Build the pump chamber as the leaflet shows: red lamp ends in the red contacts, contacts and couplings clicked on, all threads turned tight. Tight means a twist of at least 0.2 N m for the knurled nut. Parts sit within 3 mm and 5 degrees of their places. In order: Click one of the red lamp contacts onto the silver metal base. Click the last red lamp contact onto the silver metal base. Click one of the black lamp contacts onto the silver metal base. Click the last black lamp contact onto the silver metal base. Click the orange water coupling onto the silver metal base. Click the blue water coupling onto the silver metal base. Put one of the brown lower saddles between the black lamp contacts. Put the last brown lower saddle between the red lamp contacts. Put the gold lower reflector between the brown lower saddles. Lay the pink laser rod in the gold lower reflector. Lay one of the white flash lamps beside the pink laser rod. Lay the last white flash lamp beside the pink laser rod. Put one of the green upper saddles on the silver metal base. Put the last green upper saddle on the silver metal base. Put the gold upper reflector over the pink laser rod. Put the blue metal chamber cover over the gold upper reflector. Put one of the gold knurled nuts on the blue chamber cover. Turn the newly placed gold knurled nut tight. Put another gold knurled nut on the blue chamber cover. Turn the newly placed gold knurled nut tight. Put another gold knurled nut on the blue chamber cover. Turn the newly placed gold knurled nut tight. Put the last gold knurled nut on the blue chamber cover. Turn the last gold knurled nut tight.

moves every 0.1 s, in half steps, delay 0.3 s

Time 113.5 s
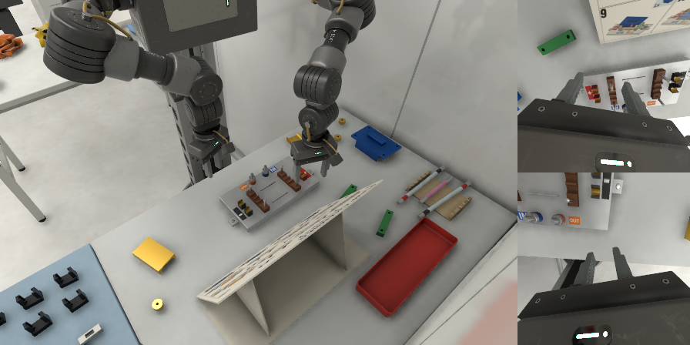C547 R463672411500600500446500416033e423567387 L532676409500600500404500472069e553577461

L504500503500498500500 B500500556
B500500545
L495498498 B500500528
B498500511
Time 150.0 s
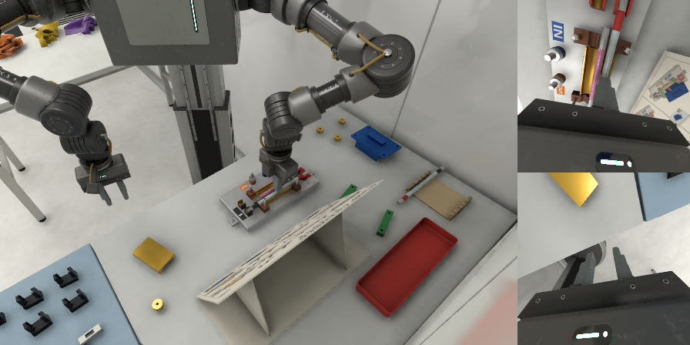C547 R400672386500600500411500455033e351567387 L507688407500600500562500421000e561591406

L497502499
L496502497
L495502496
hold
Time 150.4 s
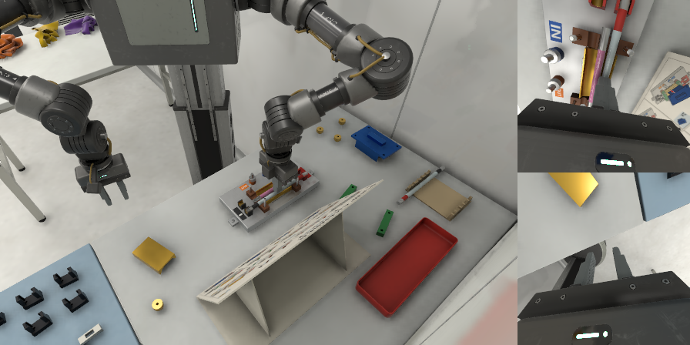C547 R400672386500600500411500455033e351567387 L507689407500600500562500421000e561592406

hold
L497498499
L499484498
L500472500498500501535
L500470500
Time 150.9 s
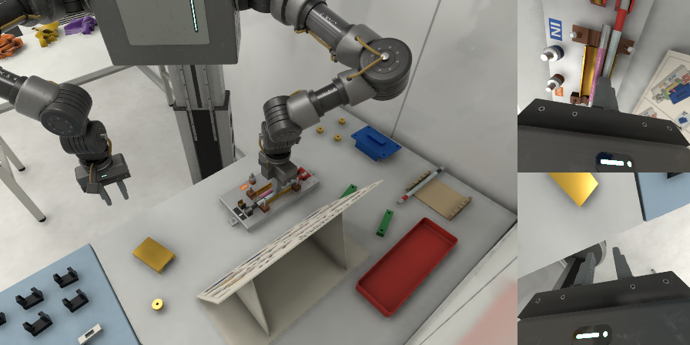C547 R400672386500600500411500455033e351567387 L507689406500600500562500421000e561592406

L501476502500500500500
L500482500
L500486500e499480494
L500486500e495486496
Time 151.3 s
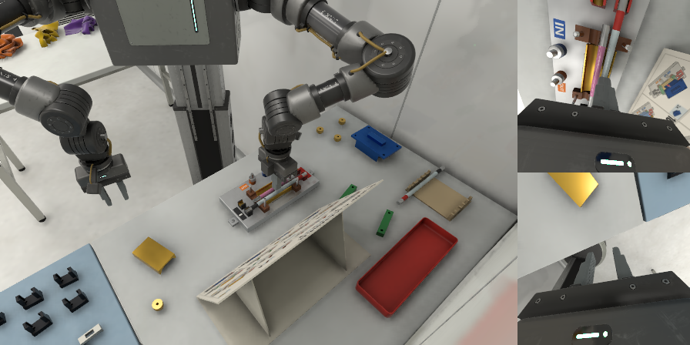C547 R400672386500600500411500455033e351567387 L506684406500600499562500421006e561588406

L500488500e499490498
hold
L500498500
hold
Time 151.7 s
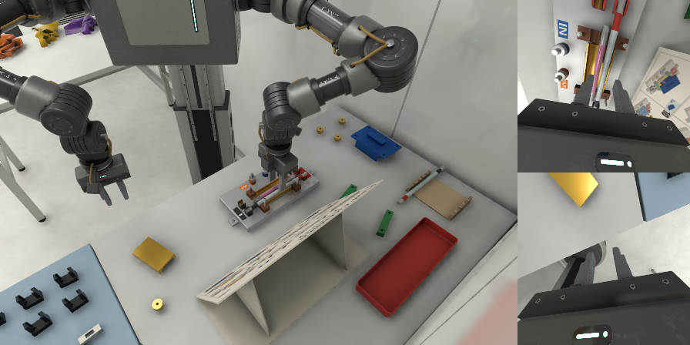C547 R400672386500600500411500455033e351567387 L506681406500600500562500421035e561586405

hold
L500490500500500500495
L503480501500502500500
L513474504499512503500
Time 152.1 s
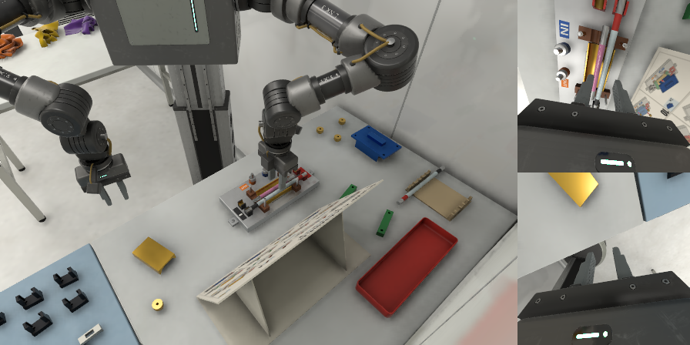C547 R400672386500600500411500455033e351567387 L506680406500600500562500421035e561585405

L531476507500524504500
L555486510499538507500
L575498515499552507500
L588506517498562510500
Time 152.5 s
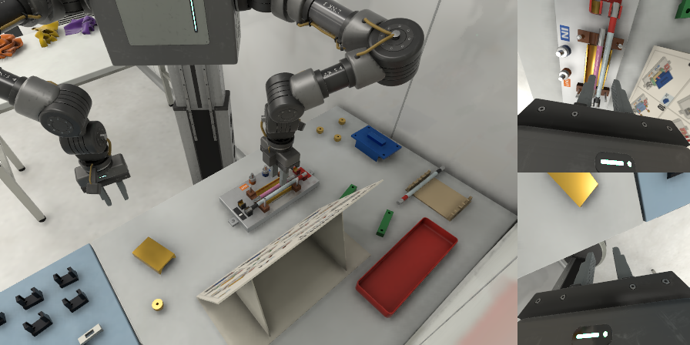C547 R400672386500600500411500455033e351567387 L510675407498600500555501416030e566582409

L589508519499566512500
L591508518498566510500
L588508517497566511500
L588508517498566510500
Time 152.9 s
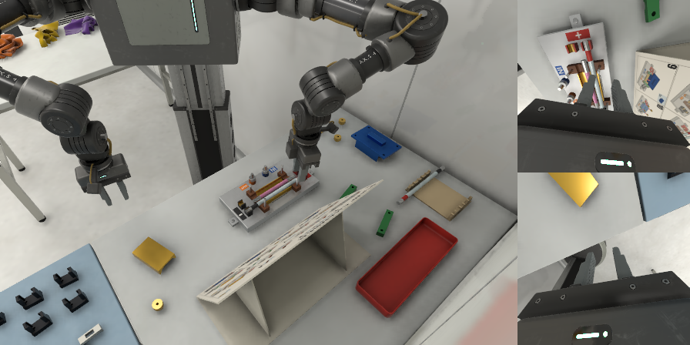C547 R400672386500600500411500455033e351567387 L527676410491600502515503401030e583581430

L591508518500566509500
L592508520502568508500
L592510520505568509500
L592508520508566507500
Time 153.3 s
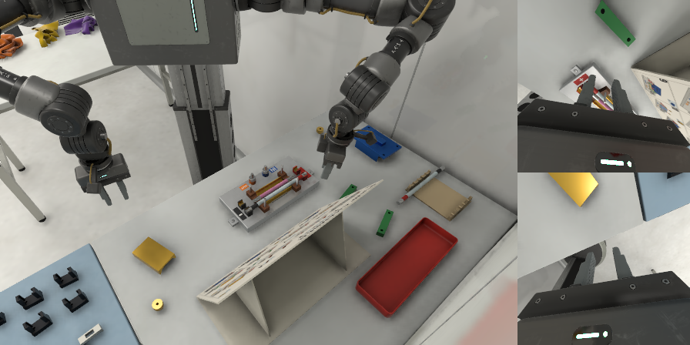C547 R400672386500600500411500455033e351567387 L546678414485599506467501406030e592579449

L592508520507566505500e502494499
L592508520507564505500
L593508519509566504500
L594508521509566504500
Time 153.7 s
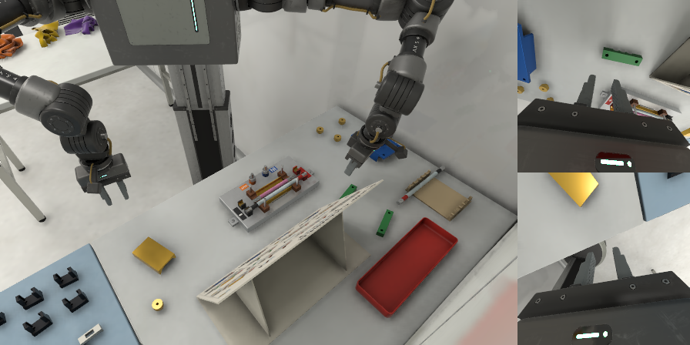C547 R400672386500600500411500455033e351567387 L566680419485597518426502432030e593578453

L593508519509566504500
L596508520510566502500
L595508518509568500500
L597508517510566497500
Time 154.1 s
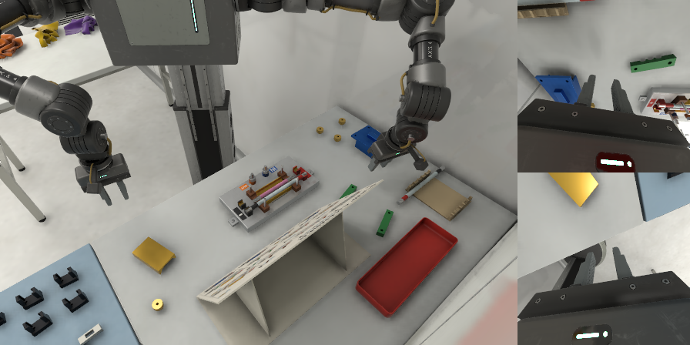C547 R400672386500600500411500455033e351567387 L586681423492595530403500474030e592579450

L599508516509566495500e494498485
L599508516508566494500e498500492
L598506515510568493500e500508504
L597508513510566493500e503516514
